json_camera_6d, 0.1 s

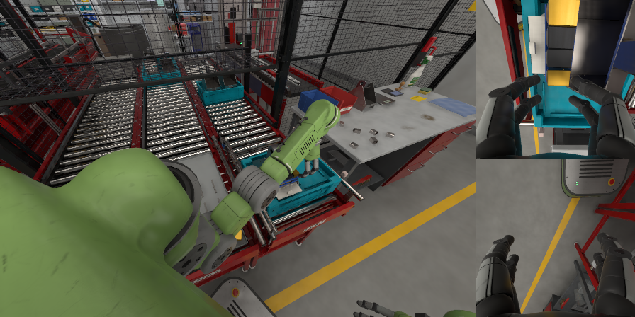R 433 509 460, 0 70 72, -73 -49 47, 126, tips 18 -74 147, 18 74 147, -18 74 147, -18 -74 147. L 259 40 669, 0 69 73, -38 -67 64, 48, tips 18 32 146, 18 -32 146, -18 -31 146, -18 31 146. Base. Head 43 46. Camera 728, 0 -70 -72
{"right": {"position": [0.433, 0.509, 0.460], "rotation": [-0.682, 0.524, -0.510, -0.732, -0.489, 0.475], "gripper": 0.126, "thumb": [0.018, -0.074, 0.147], "index": [0.018, 0.074, 0.147], "middle": [-0.018, 0.074, 0.147], "ring": [-0.018, -0.074, 0.147]}, "left": {"position": [0.259, 0.040, 0.669], "rotation": [-0.925, 0.276, -0.260, -0.379, -0.671, 0.637], "gripper": 0.048, "thumb": [0.018, 0.032, 0.146], "index": [0.018, -0.032, 0.146], "middle": [-0.018, -0.031, 0.146], "ring": [-0.018, 0.031, 0.146]}, "base": [0.000, 0.000, 0.000], "head": [0.750, 0.799]}

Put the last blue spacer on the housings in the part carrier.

{"right": {"position": [0.433, 0.509, 0.460], "rotation": [-0.682, 0.525, -0.509, -0.731, -0.489, 0.476], "gripper": 0.126, "thumb": [0.018, -0.074, 0.147], "index": [0.018, 0.074, 0.147], "middle": [-0.018, 0.074, 0.147], "ring": [-0.018, -0.074, 0.147]}, "left": {"position": [0.252, 0.030, 0.653], "rotation": [-0.925, 0.276, -0.261, -0.379, -0.670, 0.638], "gripper": 0.048, "thumb": [0.018, 0.032, 0.146], "index": [0.018, -0.031, 0.146], "middle": [-0.018, -0.032, 0.147], "ring": [-0.018, 0.031, 0.146]}, "base": [0.000, 0.000, 0.000], "head": [0.750, 0.799]}
